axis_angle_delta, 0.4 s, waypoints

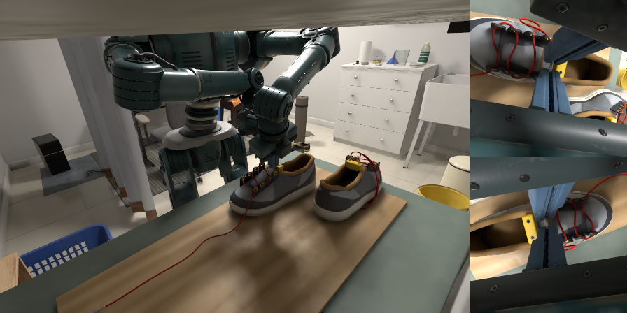R 366 23 145, 36 -1 -93, -5 -100 -1, 3. L 400 19 143, -35 33 -88, 3 94 34, 3. Base. Camera 832 -354 447, -77 46 -45, 53 85 -6

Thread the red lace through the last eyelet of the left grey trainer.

right position: 0.0 0.0 0.0; gripper: 0.0
left gripper: 1.8
base: 0.0 0.0 0.0
